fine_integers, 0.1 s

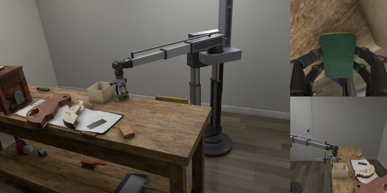R 304 -983 23, 0 0 -100, -96 -27 0, 49, tips 18 -33 146, 18 32 147, -18 31 147, -18 -32 147. Camera 2010 -1246 785, -88 23 -42, 29 95 -10
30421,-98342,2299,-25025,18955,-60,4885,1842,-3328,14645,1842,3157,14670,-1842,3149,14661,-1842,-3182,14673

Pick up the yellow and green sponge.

30427,-98346,3646,-25023,18956,-62,3569,1842,-3072,14624,1842,2891,14649,-1842,2887,14639,-1842,-2982,14673
